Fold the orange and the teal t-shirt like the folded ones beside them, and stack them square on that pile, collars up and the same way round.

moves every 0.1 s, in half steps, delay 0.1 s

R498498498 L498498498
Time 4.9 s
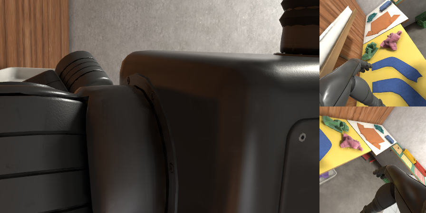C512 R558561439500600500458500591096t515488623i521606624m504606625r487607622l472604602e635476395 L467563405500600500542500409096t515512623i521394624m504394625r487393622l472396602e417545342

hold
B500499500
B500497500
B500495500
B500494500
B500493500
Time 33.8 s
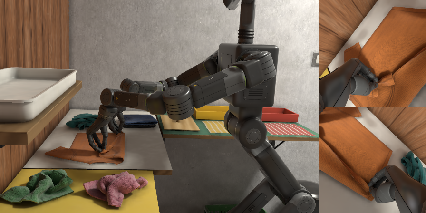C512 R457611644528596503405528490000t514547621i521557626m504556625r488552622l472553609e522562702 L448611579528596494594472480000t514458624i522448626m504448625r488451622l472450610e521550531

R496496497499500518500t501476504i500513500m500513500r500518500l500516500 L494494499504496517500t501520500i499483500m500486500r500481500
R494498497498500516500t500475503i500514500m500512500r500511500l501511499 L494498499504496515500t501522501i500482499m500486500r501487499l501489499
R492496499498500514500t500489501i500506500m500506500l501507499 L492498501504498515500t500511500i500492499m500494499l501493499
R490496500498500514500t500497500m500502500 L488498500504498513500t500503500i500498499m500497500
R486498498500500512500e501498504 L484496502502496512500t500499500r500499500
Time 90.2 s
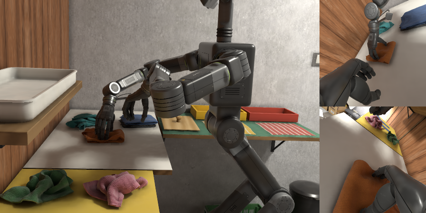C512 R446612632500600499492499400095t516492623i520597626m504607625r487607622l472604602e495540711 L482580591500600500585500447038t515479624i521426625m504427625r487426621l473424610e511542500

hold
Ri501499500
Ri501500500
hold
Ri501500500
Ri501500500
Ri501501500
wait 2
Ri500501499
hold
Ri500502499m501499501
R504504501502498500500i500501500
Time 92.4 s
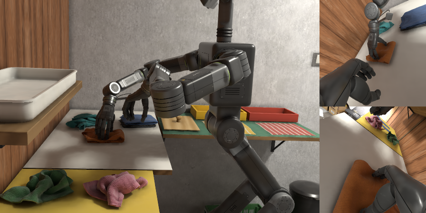C512 R446612632499600499492499400095t516492623i521597627m504607625r487607622l472604602e495540711 L482580591500600500585500447038t515479624i521426625m504427625r487426621l473424610e511542500

Ri501500499
Ri501501499
hold
hold
Ri500499501m500499501
Ri500498501
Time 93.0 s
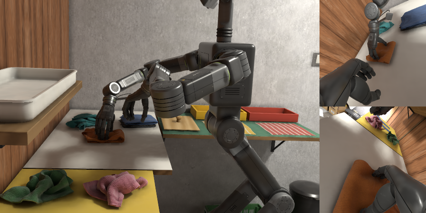C512 R446612632499600499492499400095t516492623i521598626m504606625r487607622l472604602e495540711 L482580591500600500585500447038t515479624i521426625m504427625r487426621l473424610e511542500

Ri500497501
hold
hold
hold
hold
hold
Rm501499500
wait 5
Ri500499500
hold
hold
R506486503t499512503i500495501m500495500r500495500l500497502 L501500504502500502500r500503500l500503500
R505466505502500498500t499517502i500492500m500489500r500489500l500492504e497474508 L501502508501500504500t501494500i500503500m500502500
R503454505502502498500t500516501i500491499m500488500r500488500l500491505 L500504510501500504500t500499500i500502500r500502500l500500499
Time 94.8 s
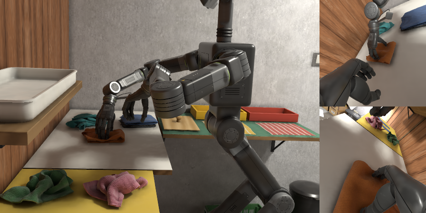C512 R446610632499600499492499400087t515497624i521595627m504604625r487604622l472603603e495540711 L482581592499600501585501447038t515479624i521427625m504427625r487428621l473426610e511542500

R506452503i500494499m500488500r500489500l501492504 L500504512503500505500t500495500i500503500l500501500
R508460503500504500500t500507499i500493499m500488500r500488500l501492503 L500504512503500505500t501487497i500507499m500504499
R506470503500504500500t500508500i500489500m500488500r500488500l501489502 L500504512503500505500t500498500i500502500m500501500l500501500
R506482503500506500500t500509500i500489500m500488500r500488500l500489501 L500506512503500505500t500504501i500499500
R505490505500506500500t500509500i500488500m500488500r500488500l500487500 L498506512503500507500
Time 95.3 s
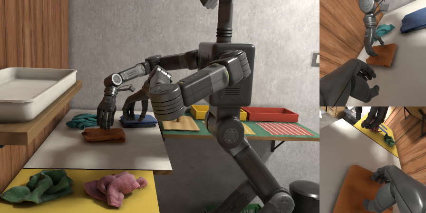C512 R447601633500600500489500401053t515514624i521580626m504584625r487584622l473586609e495534714 L481582595496600503584505447024t516470623i521432625m504430625r487429621l472427609e510544502

R509494507498506500500t500508500i500495500m500488500r500488500l499489500 L498508514503500507500
R511494508498508502500t500502500i500495500m500495500r500495500l500495500 L498508514505500507500
R511494508496510501500t500502500m500496500r500496500l500496500 L498508514505500507500
R511494508496510501500t500503499i500496499 L498508514505500507500
R513496510496510501500t501516497i500490498m500495499 L498508516503500507500
